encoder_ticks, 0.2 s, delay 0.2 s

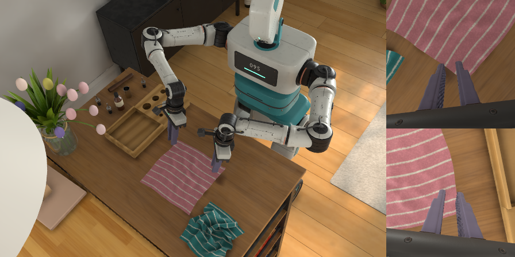R joints 107 37 -101 102 -91 81 -92, 517 -156 1009, 25 -2 -97, -38 -92 -8, 20. L joints 99 28 -91 94 91 -81 20, 516 69 1010, 19 -13 -97, -72 -69 -4, 20. Torso joints 378. Base. Camera 1119 608 2344, -42 -44 -80, -63 77 -9
3260,2465,901,3206,1015,2972,997,20,3171,2368,1016,3121,3085,1123,2278,20,378,0,0,2048

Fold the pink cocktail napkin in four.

3255,2398,913,3068,1069,3026,1189,29,3170,2304,1030,2980,3128,1068,2027,29,378,0,0,2048
